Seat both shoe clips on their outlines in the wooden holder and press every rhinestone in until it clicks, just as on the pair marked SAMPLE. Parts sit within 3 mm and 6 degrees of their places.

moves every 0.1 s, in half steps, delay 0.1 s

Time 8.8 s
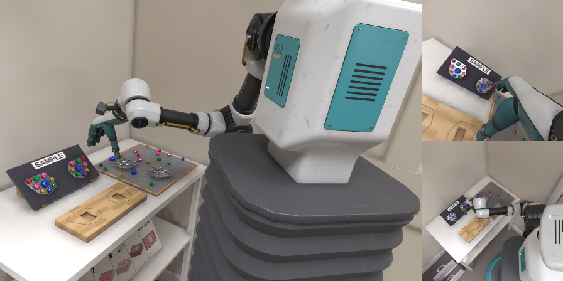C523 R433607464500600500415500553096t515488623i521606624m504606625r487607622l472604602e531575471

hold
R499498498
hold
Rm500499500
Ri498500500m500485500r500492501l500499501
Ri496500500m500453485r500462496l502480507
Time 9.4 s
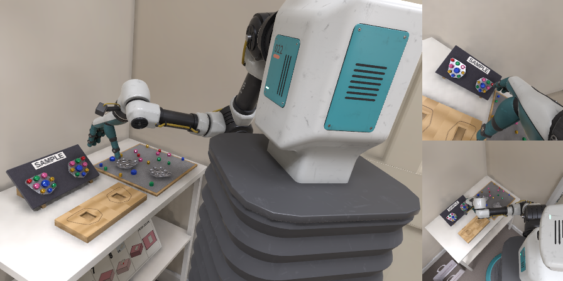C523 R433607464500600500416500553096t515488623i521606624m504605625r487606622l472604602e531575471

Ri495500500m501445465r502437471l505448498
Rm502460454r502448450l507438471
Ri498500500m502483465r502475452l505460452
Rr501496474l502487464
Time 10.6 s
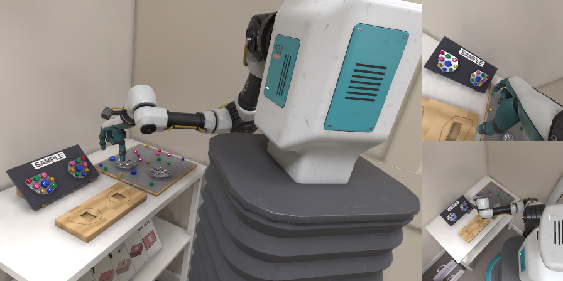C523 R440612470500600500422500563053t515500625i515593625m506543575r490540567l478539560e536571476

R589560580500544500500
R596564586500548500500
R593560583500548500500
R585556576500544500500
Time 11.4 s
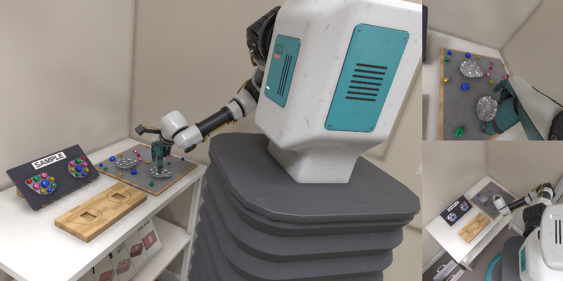C523 R471633499499600500465500594051t515501625i515592626m506543574r490540566l478539560e551551493

R512510508499506498500
hold
hold
hold
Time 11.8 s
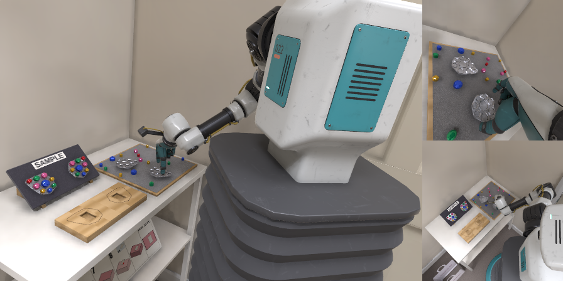C523 R473635501500600499469501595051t515501625i515592626m506543574r490540566l478539560e552550493

hold
hold
R497496497
R496494495
hold
hold
R499498498
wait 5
R498510496
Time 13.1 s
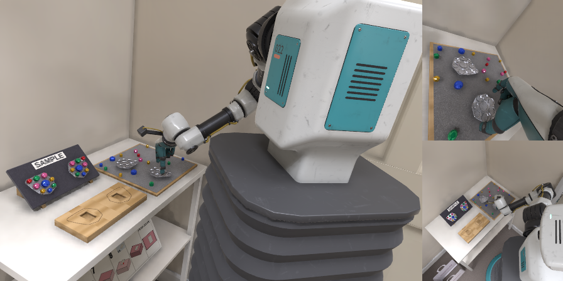C523 R473635501500600499469501595051t515501625i515592626m506543574r490540566l478539560e552550493

R498524496503502501500
R498528496
R500522496
R498514496
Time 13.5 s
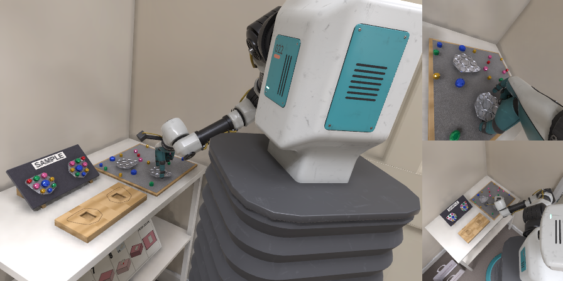C523 R473639501500600500470500595051t515501625i515592626m506543574r490540566l478539560e554557488

R498508496
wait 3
Rt500504500i500497500
hold
Rt500504500
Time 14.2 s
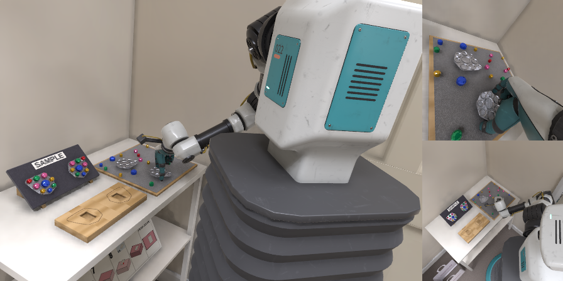C523 R473641501500600500470499595048t515503625i515590626m506543574r490540566l478539560e554559486

Rt500504500i500497500
Rt500504500
Rt500504500i500497500
Rt500504500i500497500
hold
Rt500499500i500501500
Rt500504500i500497500m500500499r500501499l501500499
Rt500505500i500496500m500500497r500500497l501500497
Rm500500497
Rt500505500i500495500m500500497r500500497l500500497
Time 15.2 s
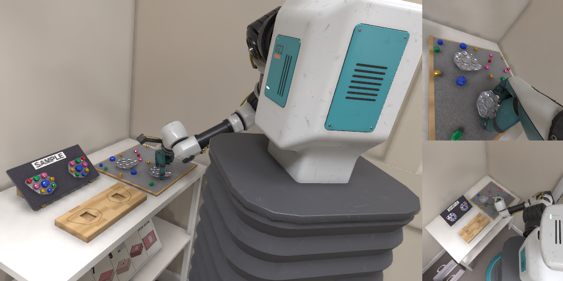C523 R473641501500600500470499595040t515510625i515586626m506543573r490540565l479539558e554559486

Rm500500497r500500497l500500498
Rm500500497l500501498
Rr500501498l500501498
R499488498m500501498
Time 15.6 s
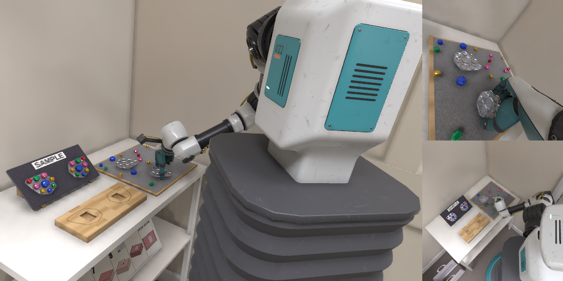C523 R473641501500600500470499595039t515510625i515585626m506543568r490540561l479540555e554559486

R498480496500498500500
R495472494500492500500r500501499
R492470486499486498500
R487468475499474498500
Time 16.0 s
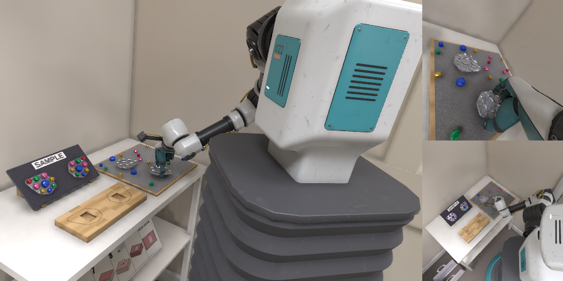C523 R473639501499600500469499595040t515510625i515585626m506544567r490541560l478540554e554556489

R480468465500462500500
R474476457500448500500
R470486450500440500500
R468494444500434500500
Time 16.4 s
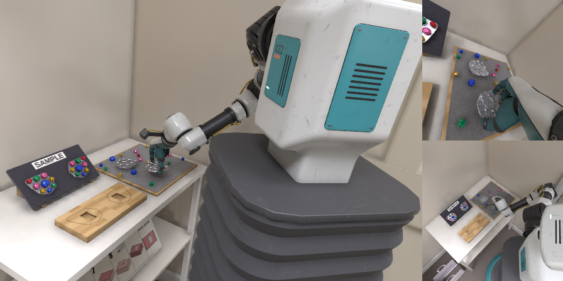C523 R470633494500600500446500584040t515510625i515585626m506544567r490542559l478540554e553549494

R466498441500432500500
R466498441500430500500
R465498441498430501500
R465498441498428501500
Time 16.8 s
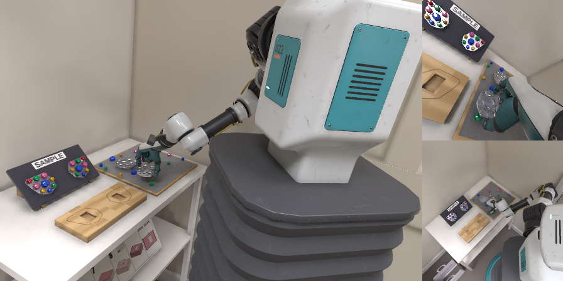C523 R463633484500600501414500551040t515510625i515585626m506544567r490542559l478540554e554550493

R465498441498430501500
R465496441500430500500
R465496441500430500500
R465496443500434500500
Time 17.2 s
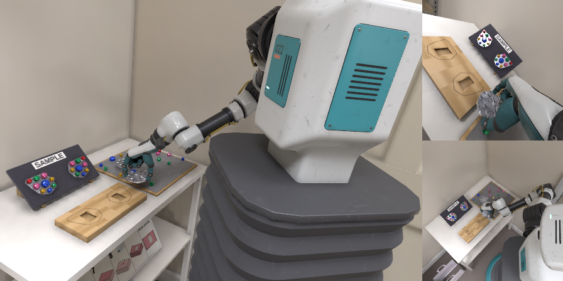C523 R458633474500600500401500511040t515510625i515585626m506544567r490542559l478540554e551552493

R469496446498436501500
R471498452500440500500
R474498457500446500500
R480496465500458500500
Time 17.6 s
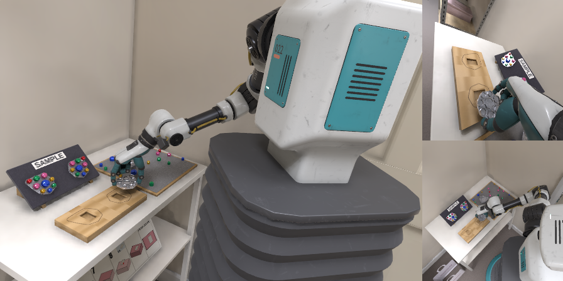C523 R451633462500600500408500462040t515510625i515585626m506544567r490542559l478540554e545556491

R486496474500468500500
R493504484500480500500
R495514489500490500500
R498520495
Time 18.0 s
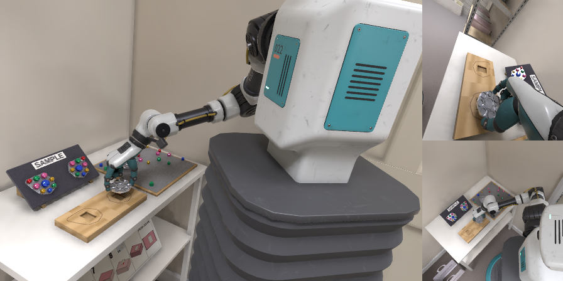C523 R448633457500600500419500441040t515510625i515585626m506544567r490542559l478540554e540559489

R498520496
hold
R501502497
hold
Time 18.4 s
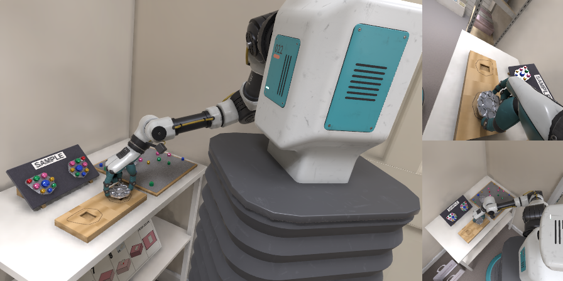C523 R447637456500600500420500440040t515510625i515585626m506544567r490542559l478540554e540563485

hold
hold
hold
hold
R501498497
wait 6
R499500498
R498504496
R498506496
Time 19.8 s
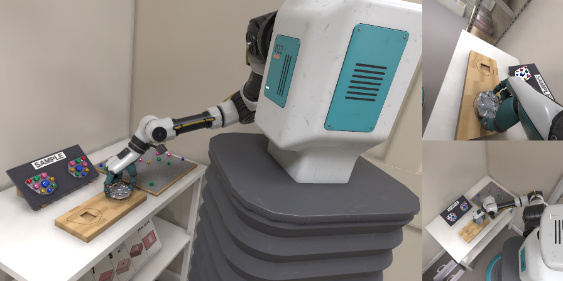C523 R448638456500600500420500440040t515510625i515585626m506544567r490542559l478540554e541563485

R498506496
hold
R501500497
hold
hold
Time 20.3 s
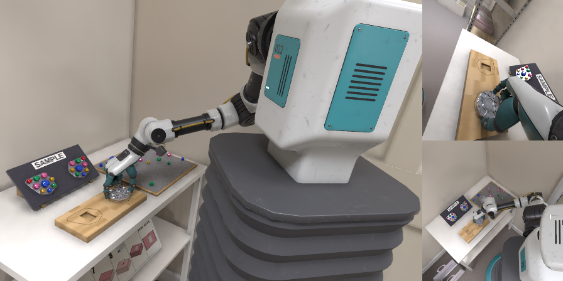C523 R448639456500600500420500440040t515510625i515585626m506544567r490542559l478540554e541565484

hold
R499500498t500503500i500498500
Rt499500500i500499500
Rt500498500i500502500
Rt500496500i500504500
hold
Rt500497500
Rt500497500
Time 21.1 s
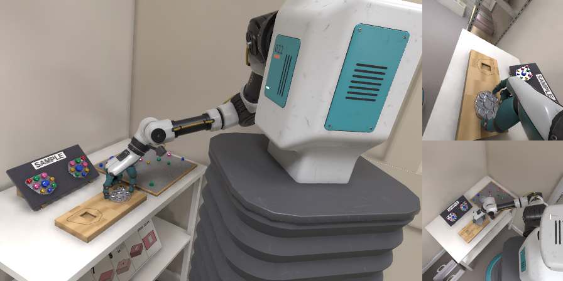C523 R448639456500600500420500440044t515508625i515589626m506544567r490542559l478540554e540565484

Rt500497500
Rt500497500
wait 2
R501492497
R501482497i500501500
R499470498t500499500i500499500m500500502r500500502l500500501
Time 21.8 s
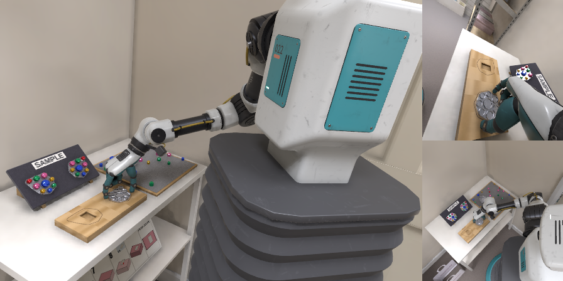C523 R448639456500600500420500440047t515505625i515590626m506544567r490542559l478540554e541564484

R499464498i500499500m500499505r500499504l500499503
R499474498i500500499m500500505r500499505l500499504
Ri500501500m500500505r500499504l501499504
Rl500500502
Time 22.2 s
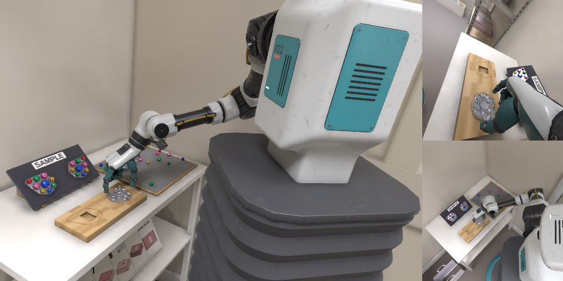C523 R448634456500600500420500440047t515504625i515589626m506543570r490541562l478540556e540560488

Rt500499500r500500502l500500502
Rl500500501
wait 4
R499496503500506500500t500498500i500502500
R498496510500514500500
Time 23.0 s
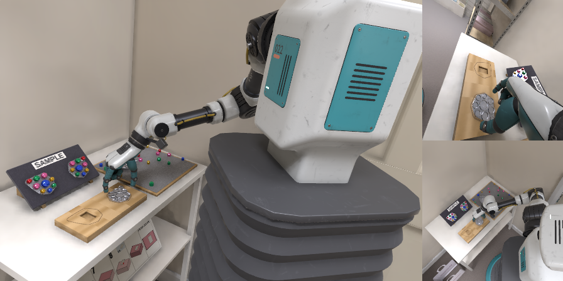C523 R448633456500600500420500440048t515504625i515590626m506544574r490540566l478539560e540560488

R497498523500530500500
R494500536500544500500
R493500547500556500500
R492498554500566500500
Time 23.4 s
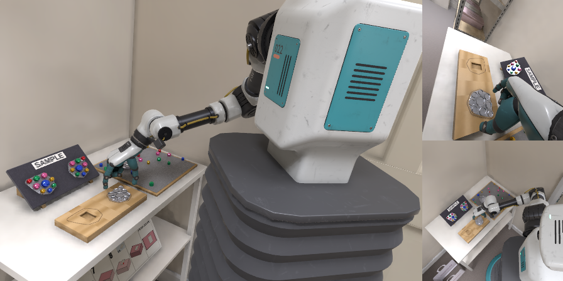C523 R447633461500600500410500456051t515502625i515592626m506544574r490540566l478539560e542559489

R492498559500574500500
R491498561502578499500
R490498564502578499500
R490498566503580501500
